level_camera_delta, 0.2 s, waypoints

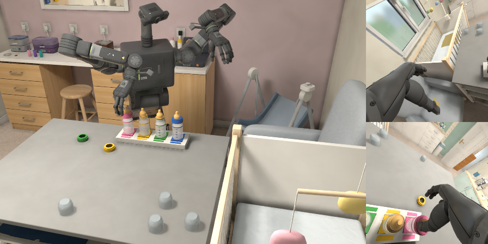R -273 669 1377, 0 100 1, -54 1 -84, 73, tips 14 3 124, 24 90 125, 6 92 125, -10 40 63, -22 40 57. L 167 502 1566, 8 98 -15, -47 18 86, 96, tips 15 12 123, 21 -106 124, 4 -106 125, -13 -107 122, -28 -104 102. Base. Camera 848, -1 47 88, 100 2 0

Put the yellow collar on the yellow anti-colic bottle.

R491511465499459500501t500500500i500500500m500499500r500500502l500500502 L499501499500500501500 B500500500
